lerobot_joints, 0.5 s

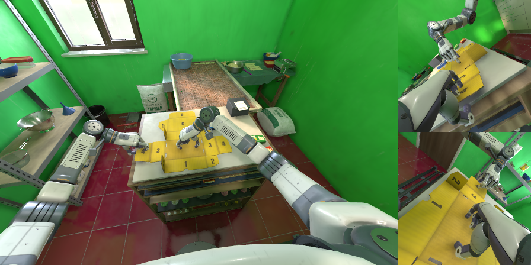R joints 48 18 -46 80 72 -79 -48, 557 -20 24, 1 0 -100, 2 100 0, 43, tips 16 7 118, 15 87 120, 6 44 74, -10 40 66, -21 39 60. L joints 39 33 -25 69 93 -89 -79, 565 220 17, 0 -26 -97, 2 97 -26, 28, tips 16 -17 107, 16 -77 108, 6 -44 74, -10 -40 67, -21 -39 60. Torso joints 720. Base. Head -9 46. Camera 125 -12 573, 69 -10 -72, -15 -99 0
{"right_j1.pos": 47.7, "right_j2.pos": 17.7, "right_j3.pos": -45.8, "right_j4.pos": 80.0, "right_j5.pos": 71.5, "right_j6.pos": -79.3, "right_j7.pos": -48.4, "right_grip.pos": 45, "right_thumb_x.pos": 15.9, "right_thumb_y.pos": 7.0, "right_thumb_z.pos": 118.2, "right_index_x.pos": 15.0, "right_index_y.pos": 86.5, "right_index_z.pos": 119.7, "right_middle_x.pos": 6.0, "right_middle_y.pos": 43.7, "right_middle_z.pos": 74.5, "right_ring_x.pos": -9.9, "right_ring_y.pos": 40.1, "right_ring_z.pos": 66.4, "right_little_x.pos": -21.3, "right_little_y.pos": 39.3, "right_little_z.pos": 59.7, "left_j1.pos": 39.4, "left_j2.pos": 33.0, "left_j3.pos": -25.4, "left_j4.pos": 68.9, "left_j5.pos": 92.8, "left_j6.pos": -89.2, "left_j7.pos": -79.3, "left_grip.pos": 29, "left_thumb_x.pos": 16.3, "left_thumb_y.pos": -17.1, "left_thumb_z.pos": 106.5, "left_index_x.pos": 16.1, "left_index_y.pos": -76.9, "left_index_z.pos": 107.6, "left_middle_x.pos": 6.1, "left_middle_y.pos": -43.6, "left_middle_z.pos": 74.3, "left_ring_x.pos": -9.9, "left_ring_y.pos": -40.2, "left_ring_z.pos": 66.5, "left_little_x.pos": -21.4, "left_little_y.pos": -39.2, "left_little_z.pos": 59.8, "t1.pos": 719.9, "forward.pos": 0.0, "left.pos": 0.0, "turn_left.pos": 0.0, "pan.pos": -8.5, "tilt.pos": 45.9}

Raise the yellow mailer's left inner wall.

{"right_j1.pos": 47.0, "right_j2.pos": 17.2, "right_j3.pos": -46.3, "right_j4.pos": 77.5, "right_j5.pos": 71.7, "right_j6.pos": -78.8, "right_j7.pos": -50.8, "right_grip.pos": 29, "right_thumb_x.pos": 11.8, "right_thumb_y.pos": 9.6, "right_thumb_z.pos": 118.5, "right_index_x.pos": 17.0, "right_index_y.pos": 82.0, "right_index_z.pos": 121.2, "right_middle_x.pos": 6.0, "right_middle_y.pos": 43.8, "right_middle_z.pos": 74.5, "right_ring_x.pos": -10.0, "right_ring_y.pos": 40.1, "right_ring_z.pos": 66.7, "right_little_x.pos": -21.1, "right_little_y.pos": 39.2, "right_little_z.pos": 60.2, "left_j1.pos": 40.0, "left_j2.pos": 31.5, "left_j3.pos": -26.2, "left_j4.pos": 69.1, "left_j5.pos": 91.9, "left_j6.pos": -88.5, "left_j7.pos": -77.8, "left_grip.pos": 29, "left_thumb_x.pos": 16.2, "left_thumb_y.pos": -17.2, "left_thumb_z.pos": 106.2, "left_index_x.pos": 15.5, "left_index_y.pos": -76.7, "left_index_z.pos": 107.7, "left_middle_x.pos": 6.1, "left_middle_y.pos": -43.5, "left_middle_z.pos": 73.6, "left_ring_x.pos": -9.9, "left_ring_y.pos": -40.2, "left_ring_z.pos": 66.6, "left_little_x.pos": -21.2, "left_little_y.pos": -39.3, "left_little_z.pos": 59.8, "t1.pos": 718.9, "forward.pos": 0.0, "left.pos": 0.0, "turn_left.pos": 0.0, "pan.pos": -8.4, "tilt.pos": 45.9}
